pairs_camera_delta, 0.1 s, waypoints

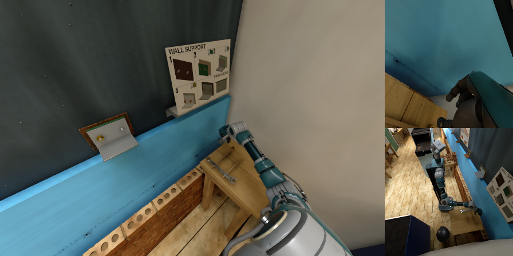R 214 73 849, 29 61 74, -51 -56 66, 19, tips 15 23 125, 15 70 125, 6 44 75, -10 40 66, -21 39 60. Base. Head -32 40. Camera 1541, 0 -76 -65

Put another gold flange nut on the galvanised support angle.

position x=+64 y=+14 z=+56 rotation rx=-3.4 ry=+9.7 rz=+26.6 grip=-1 thumb thumb_x=+0 thumb_y=+0 thumb_z=+0 index index_x=+0 index_y=+0 index_z=+0 middle middle_x=+0 middle_y=+0 middle_z=+0 ring ring_x=+0 ring_y=-1 ring_z=+0 little little_x=+0 little_y=+0 little_z=+0 | base forward=+0 left=+0 turn_left=+0.0 | head pan=+0.9 tilt=-0.1
